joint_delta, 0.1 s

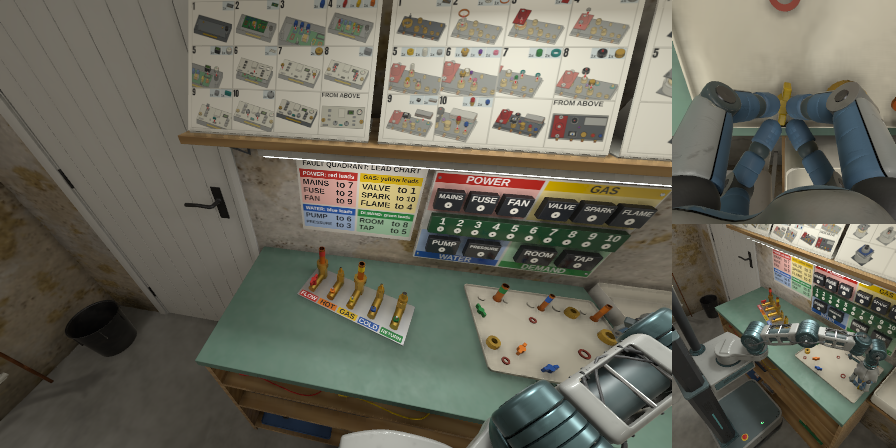R joints 47 9 66 36 -1 77 -11, 478 -571 45, 0 0 -100, 72 -70 0, 15, tips 0 -18 156, 16 0 155, 0 16 155, -17 0 155. Torso joints 550. Base. Camera 25 179 735, 78 15 -61, 19 -98 0

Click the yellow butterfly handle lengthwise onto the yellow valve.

R500500504500500497500510t500496502i506500503m500506503r495500502 B500500500
